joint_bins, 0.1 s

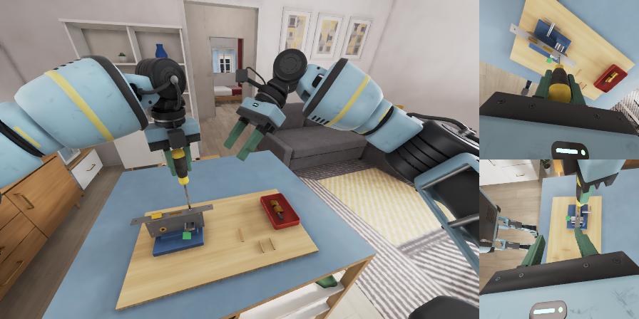R joints 126 38 -74 81 129 -88 130, 523 -120 338, -14 64 -75, 98 21 0, 58. L joints 132 4 -84 58 -81 104 -109, 572 14 279, 1 0 -100, 26 -97 0, 29. Torso joints 417. Base. Camera 195 -27 508, 82 -26 -51, -30 -95 0

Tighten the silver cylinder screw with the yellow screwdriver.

128 128 128 128 128 128 128 134 129 128 127 128 129 127 169 0 128 128 128 128
